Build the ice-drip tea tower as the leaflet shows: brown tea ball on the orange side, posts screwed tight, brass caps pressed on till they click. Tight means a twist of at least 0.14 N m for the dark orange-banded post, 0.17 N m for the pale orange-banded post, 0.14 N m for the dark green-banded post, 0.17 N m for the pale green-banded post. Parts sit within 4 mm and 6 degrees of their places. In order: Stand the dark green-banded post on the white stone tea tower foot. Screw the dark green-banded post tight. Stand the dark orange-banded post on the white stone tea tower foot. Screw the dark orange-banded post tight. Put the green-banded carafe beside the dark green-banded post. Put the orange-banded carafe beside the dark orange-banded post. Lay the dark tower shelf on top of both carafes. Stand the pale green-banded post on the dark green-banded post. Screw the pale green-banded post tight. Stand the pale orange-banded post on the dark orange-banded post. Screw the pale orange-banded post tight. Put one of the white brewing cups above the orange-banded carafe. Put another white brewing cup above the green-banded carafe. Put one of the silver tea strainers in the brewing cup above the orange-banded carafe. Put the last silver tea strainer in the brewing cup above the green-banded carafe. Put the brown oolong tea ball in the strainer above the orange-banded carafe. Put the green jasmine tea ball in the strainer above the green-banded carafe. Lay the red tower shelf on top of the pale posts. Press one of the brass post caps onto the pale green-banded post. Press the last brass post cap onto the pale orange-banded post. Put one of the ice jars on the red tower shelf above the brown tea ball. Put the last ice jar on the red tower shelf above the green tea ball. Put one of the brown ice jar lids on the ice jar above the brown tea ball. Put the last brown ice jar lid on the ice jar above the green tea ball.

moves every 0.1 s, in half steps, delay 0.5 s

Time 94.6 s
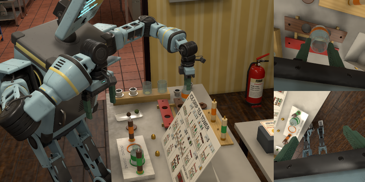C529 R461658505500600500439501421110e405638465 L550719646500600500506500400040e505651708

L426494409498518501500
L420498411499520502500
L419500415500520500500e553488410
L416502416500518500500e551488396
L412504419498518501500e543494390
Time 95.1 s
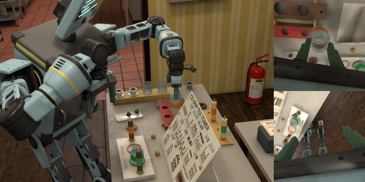C529 R461658505500600500439501421110e405638465 L534716622500600500490500401040e516650698

L411508423499518502500e535500384
L411512428499518502500e527504378
L408520433500518500500e516516368
L414526439500516500500e506520377
L425530449498512501500e497522395
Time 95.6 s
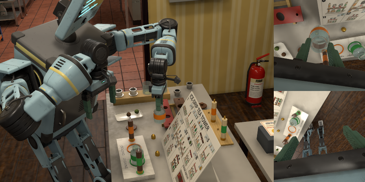C529 R461658505500600500439501421110e405638465 L511716598500600500472500404040e530647675

L449536469498508501500
L477530484
L492518494501502502500
hold
L500500500
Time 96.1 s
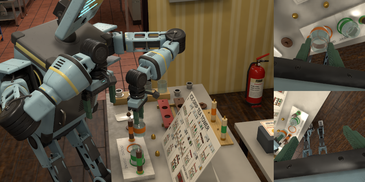C529 R461658505500600500439501421110e405638465 L485723578500600500456500410040e536651634

hold
L501504502
L501520502499500498500
L501538502
L500540500
L498536501
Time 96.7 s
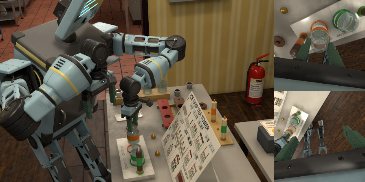C529 R461658505501600500439501421110e405638465 L482727576499600500454500411040e536654630

L500528500
L501522502
L501512502
hold
hold
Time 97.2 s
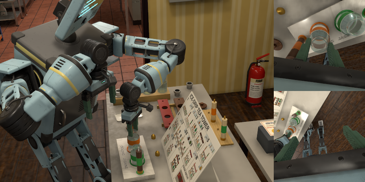C529 R461658505500600500439501421110e405638465 L482735576500600500454500411040e535658629

L500500500
hold
hold
hold
L500500500500500500516
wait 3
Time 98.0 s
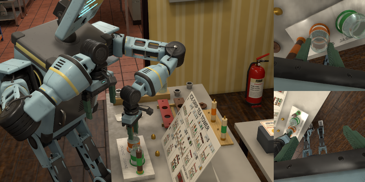C529 R461658505500600500439501421110e405638465 L482738576500600500454500411040e535661629

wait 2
L500484500
L504466505
L519454524500496500500
L537450543500490500514
L556460563500486500500
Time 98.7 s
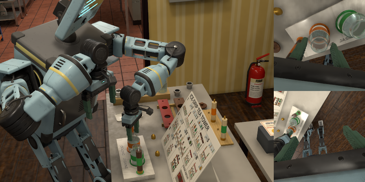C529 R461658505500600500439501421110e405638465 L482738576500600500454500411056e535661629

L566478577500486500500
L570490584500484500500e483480636
L570496584502482499500
L571502581502484499500
L571506581502484499500
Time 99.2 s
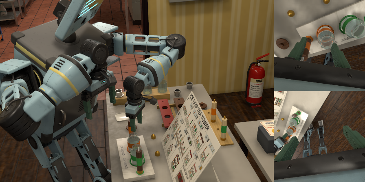C529 R461658505501600500439501421110e405638465 L489727585500600499460499408070e537654644

L572510583500482500500
L570514584500482500500
L570516584502484499500
L569516582502484499500
L569520582502484499500
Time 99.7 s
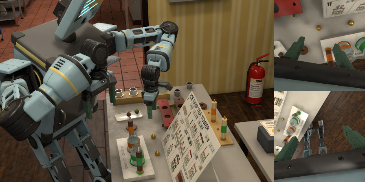C529 R461658505501600501439501421110e405638465 L509726608500600499475500403070e527651681

L571522581502484499500
L571524581500482500500
L566526579500484500500
L560528572502486499500
L551528560501488498500
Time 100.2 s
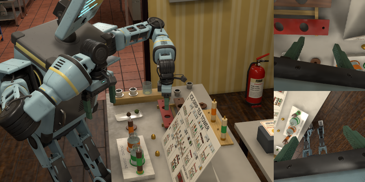C529 R461658505501600500439501421110e405638465 L529731631500600500491500400070e511652703

L535526542499490498500
L522522525
L512512511
L503504503
hold
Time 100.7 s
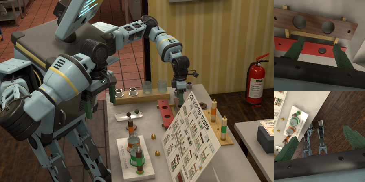C529 R461658505501600500439501421110e405638465 L546738651500600500505500400070e505652709

hold
L499520496502498499500
L498542494
L497558497
L499564498
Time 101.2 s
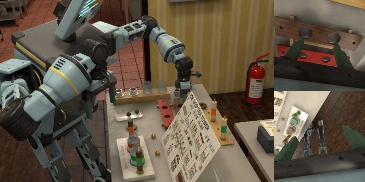C529 R461658505500600500439501421110e405638465 L549741654500600499507499400070e505652709

L498556501
L500538500
L500520500
L500506500
hold
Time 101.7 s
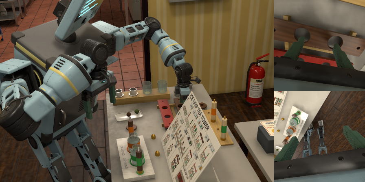C529 R461658505500600500439501421110e405638465 L549753653500600500508500400070e510654704

L500498500500500500473
hold
L500500500
hold
L500500500500500500492
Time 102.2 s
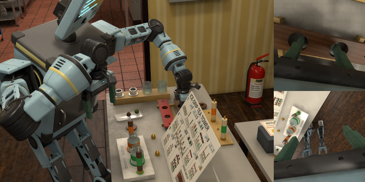C529 R461658505501600500439501421110e405638465 L549759653500600500508500400070e512655702

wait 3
L500480500
L500456500
L500426500
L499402498
L501388498
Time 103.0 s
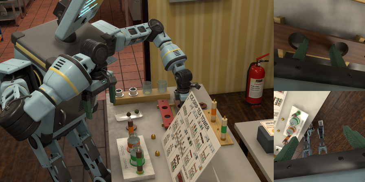C529 R461658505500600500439501421110e405638465 L549759653500600500508500400048e512655702

L499384498
L499378498e469496523
L499378496e480500516
L492382488499498502500e491500505
L483384471e505496496
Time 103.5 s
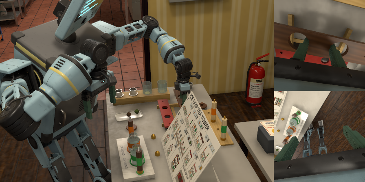C529 R461658505500600500439501421110e405638465 L549740653500600500508500400048e506652708

L466406445
L453424422
L444448408500498500500
L438468399500496500500
L433484397
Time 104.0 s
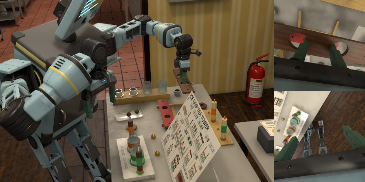C529 R461658505501600500439501421110e405637465 L547707652500600499509499400048e499651713

L433496397499498502500
L433506397499498502500e567482421
L433514397498498501500e565480407
L433518397498498501500e561484395
L433526398500496500500e557490380
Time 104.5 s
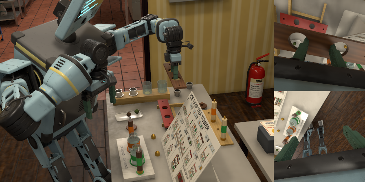C529 R461658505500600500439501421110e405638465 L531691626501600500511500401048e513647701

L433532398e550494375
L436536400498498501500
L436542402
L438550406498498501500
L445556418e503524387
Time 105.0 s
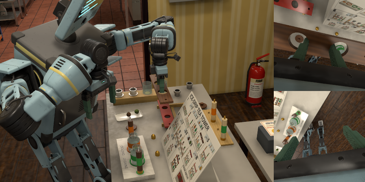C529 R461658505500600500439501421110e405638465 L514694601500600500513500401048e528644681

L455558432498498501500
L472550454
L485540475
L495522491
L499506498500500500500
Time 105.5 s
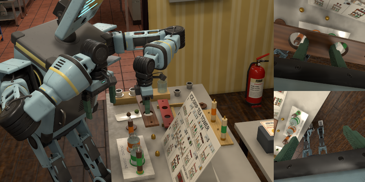C529 R461658505500600500439501421110e405638465 L495707573500600501515500401048e537647638

hold
hold
L485506498
L470514496
L463522494
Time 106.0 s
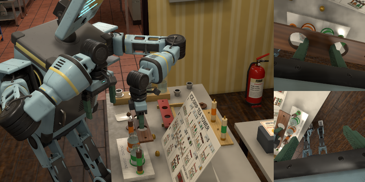C529 R461658505500600500439501421110e405638465 L491716566500600500516500401048e536652630

L467526495
L480526497
L494522500501500502500
L500518500
L500516500
hold
